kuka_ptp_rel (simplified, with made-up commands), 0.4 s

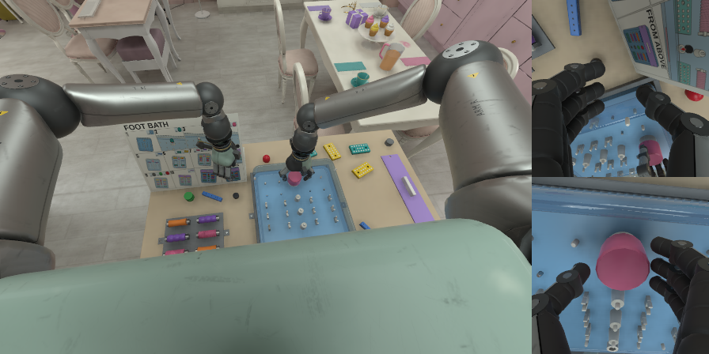R joints 89 29 -126 100 -54 -6 -120, 474 -170 87, 0 0 -100, 16 -99 0, 63, tips 0 -41 145, 23 38 147, 0 39 147, -23 39 146. L joints 86 21 -107 94 -72 -6 -44, 499 80 153, 0 0 -100, 89 -46 0, 32, tips 0 26 145, 23 -24 147, 0 -24 146, -23 -24 147. Torso joints 855. Base. Camera 120 -8 782, 46 -6 -89, -12 -99 0

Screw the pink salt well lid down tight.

R: PTP_REL {A1 -1.71, A2 0.71, A3 2.07, A4 -0.61, A5 -1.30, A6 -0.94, A7 -12.91}
R: GRIP(53.7)
R: SET_thumb({thumb_x 0.0, thumb_y 6.1, thumb_z 0.0})
R: SET_index({index_x 0.0, index_y -7.0, index_z -0.2})
R: SET_middle({middle_x 0.0, middle_y -0.4, middle_z 0.4})
R: SET_ring({ring_x 0.0, ring_y -7.1, ring_z 0.0})
L: PTP_REL {A1 -0.06, A2 0.02, A3 -0.04, A4 -0.06, A5 0.07, A6 -0.03, A7 -0.08}
